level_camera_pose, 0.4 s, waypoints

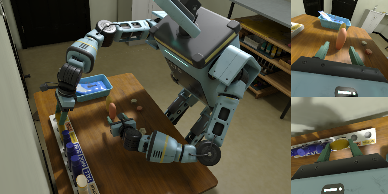R -305 735 753, -29 94 -16, -47 0 88, 56. L -82 835 873, -41 24 88, 91 0 42, 64. Base. Camera 1598, 5 62 78, 100 -7 0
R424684438471594484453500588056 L480709468459524588591500542064 B500500500

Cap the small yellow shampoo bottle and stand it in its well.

R424688438471594484453500588046
